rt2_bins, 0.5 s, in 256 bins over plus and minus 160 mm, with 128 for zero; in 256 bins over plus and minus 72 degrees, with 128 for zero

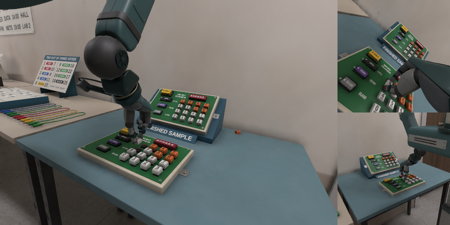R 344 44 68, 0 3 -100, 100 5 0, 5, tips 15 32 125, 16 60 125, 6 44 73. Base. Camera 22 -249 272, 82 50 -29, 53 -85 5

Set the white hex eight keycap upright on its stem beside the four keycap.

0 127 127 125 128 128 128 247 128 128 128 128 128 128 128 128 128 128 128 128
